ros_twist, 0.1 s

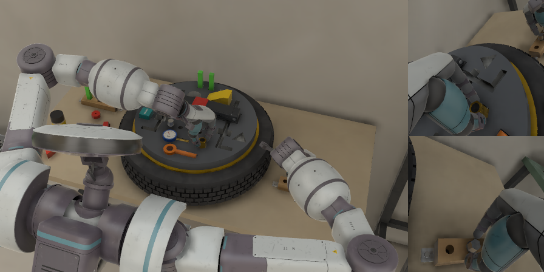R 667 -462 57, -1 0 -100, 87 -50 0, 17, tips 21 31 153, 23 84 155, 9 54 92. L 620 -124 188, 0 -1 -100, -88 48 0, 8, tips 21 -38 153, 23 -79 155, 9 -55 80. Base. Camera -501 -511 1359, 68 23 -70, 32 -95 0

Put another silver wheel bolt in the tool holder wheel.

right_twist: {linear: {x: 0.000, y: 0.000, z: 0.000}, angular: {x: 0.00, y: 0.00, z: 0.00}}
right_gripper: {position: 0.004}
right_thumb: {thumb_x: 0.000, thumb_y: 0.035, thumb_z: 0.000}
right_index: {index_x: 0.000, index_y: -0.036, index_z: 0.000}
right_middle: {middle_x: 0.000, middle_y: 0.000, middle_z: 0.000}
left_twist: {linear: {x: 0.000, y: 0.000, z: 0.000}, angular: {x: 0.00, y: 0.00, z: 0.00}}
left_gripper: {position: 0.007}
left_thumb: {thumb_x: 0.000, thumb_y: 0.031, thumb_z: 0.010}
left_index: {index_x: 0.000, index_y: -0.041, index_z: 0.010}
left_middle: {middle_x: 0.000, middle_y: 0.000, middle_z: 0.000}
cmd_vel: {linear: {x: 0.000, y: 0.000}, angular: {z: 0.00}}
